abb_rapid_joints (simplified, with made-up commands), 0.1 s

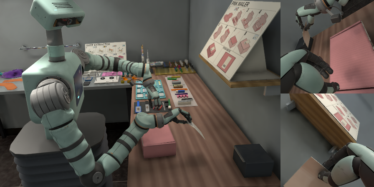R joints 19 13 -32 109 -39 -56 78, 545 -96 178, 84 -3 -55, 55 -2 84, 0, tips 13 33 103, 17 42 105, 3 43 104. L joints 51 58 -49 119 89 -73 28, 424 120 147, -2 3 -100, -52 85 3, 19, tips 13 -24 105, 17 -55 105, 3 -56 106. Torso joints 297. Base. Camera 282 -931 688, 7 92 -40, 99 -10 -6
T_ROB_R: MoveAbsJ [18.7,12.6,-32.4,109.1,-39.0,-56.0,77.5], v10, fine, tool0;
T_ROB_R: g_MoveTo 0.0;
T_ROB_R: Set_thumb [12.8,33.0,103.5];
T_ROB_R: Set_index [17.4,41.6,105.2];
T_ROB_R: Set_middle [3.2,42.9,104.0];
T_ROB_L: MoveAbsJ [50.7,57.8,-49.0,119.2,89.1,-72.8,27.6], v10, fine, tool0;
T_ROB_L: g_MoveTo 19.2;
T_ROB_L: Set_thumb [12.7,-23.5,104.6];
T_ROB_L: Set_index [17.5,-55.0,105.0];
T_ROB_L: Set_middle [3.2,-55.6,105.7];
Set_torso [296.7];
Set_base [0.0,0.0,0.0];

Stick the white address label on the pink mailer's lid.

T_ROB_R: MoveAbsJ [15.3,12.0,-41.3,114.4,-43.0,-63.9,81.7], v400, fine, tool0;
T_ROB_R: Set_thumb [13.9,41.2,100.4];
T_ROB_R: Set_index [16.9,35.9,103.0];
T_ROB_R: Set_middle [3.4,40.5,102.7];
T_ROB_L: MoveAbsJ [50.6,57.7,-49.0,119.1,89.0,-72.7,27.5], v10, fine, tool0;
T_ROB_L: g_MoveTo 18.9;
T_ROB_L: Set_thumb [12.9,-23.7,104.7];
T_ROB_L: Set_index [17.5,-55.1,104.9];
T_ROB_L: Set_middle [3.2,-55.8,105.8];
Set_base [-0.1,0.0,0.0];
